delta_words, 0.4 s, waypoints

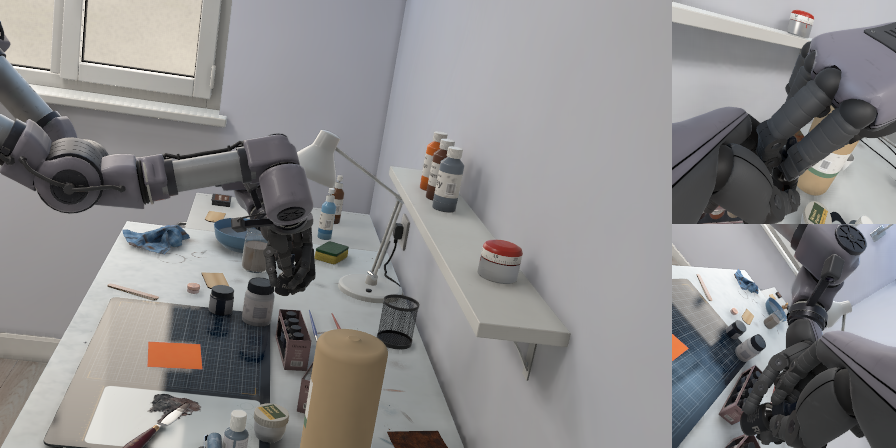R -13 503 1391, 22 95 24, -17 -20 96, 12, tips 12 33 124, 21 55 124, 5 65 127, -12 43 55, -28 40 51. L -14 535 1395, -10 65 -75, -99 -1 12, 18, tips 14 -34 123, 22 -66 126, 5 -68 127, -12 -43 56, -28 -40 51. Base. Camera 767, 4 29 96, 99 -15 0

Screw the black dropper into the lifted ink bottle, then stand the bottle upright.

R left 12 up 23 near 4 ccw 3 open 6t501495500i501506500m500504499r500500501l500500501 L left 11 away 3 cw 4 close 15t506466484i498524491m500526487r500501501l500500500
